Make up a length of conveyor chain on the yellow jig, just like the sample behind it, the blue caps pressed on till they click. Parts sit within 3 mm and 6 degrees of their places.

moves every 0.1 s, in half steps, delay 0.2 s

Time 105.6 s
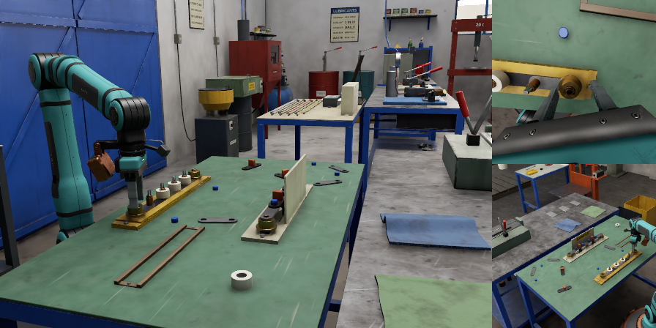C514 R432592530500600500503500400060

R583474395
R586482391
R586486391
R585492390
R586496391
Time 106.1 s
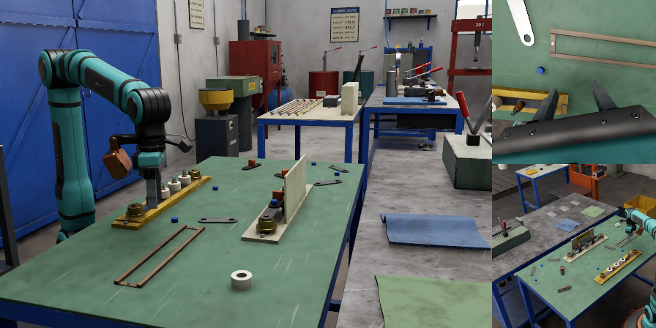C514 R449586508499600500503500400060

R586500391
R586502391
R584506392
R584508392
R585512394
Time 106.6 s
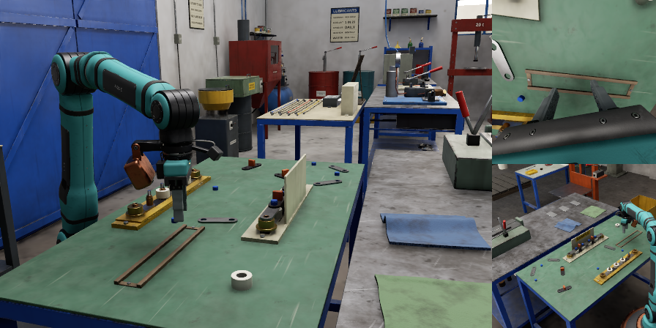C514 R468586485499600500503500400060

R587516393
R585522394
R583526395
R578530403
R569532415499498498500
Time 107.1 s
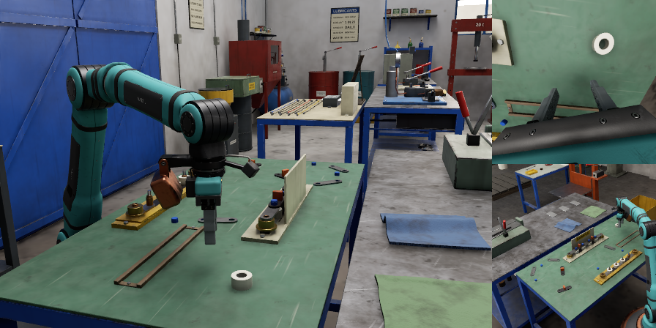C514 R486590462499600500503500400060

R553530435
R535524457
R519516477
hold
R502502499
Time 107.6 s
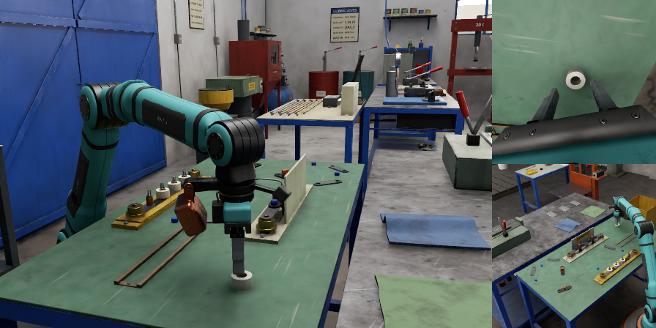C514 R499596446500600500504500400060

hold
hold
R501512502
R504528502
R504538502
R504536502
